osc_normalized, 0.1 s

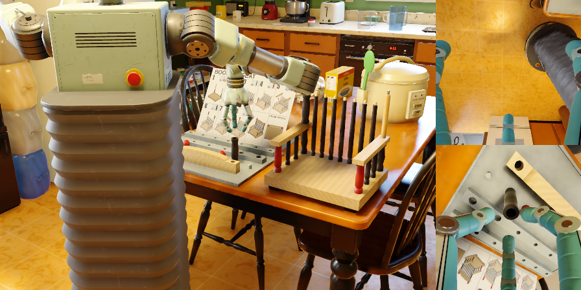R 382 -321 156, 0 0 -100, 40 92 -1, 40, tips 0 -28 147, 24 13 147, -25 15 147. L 512 254 464, 0 0 -100, 0 -100 0, 142, tips 0 82 147, 71 -41 147, -71 -41 147. Base. Camera -1219 -295 712, 93 2 -36, 2 -100 -2

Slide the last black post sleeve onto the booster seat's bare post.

[-0.001, 0.003, -0.016, 0.001, 0.000, 0.009, 0.44, 0.000, 0.000, 0.000, 0.000, 0.000, 0.000, 0.000, 0.000, 0.000, 0.000, 0.000, 0.000, 0.000, 0.000, 0.000, -1.00, 0.000, 0.000, 0.000, 0.000, 0.000, 0.000, 0.000, 0.000, 0.000, 0.000, 0.000, 0.000]
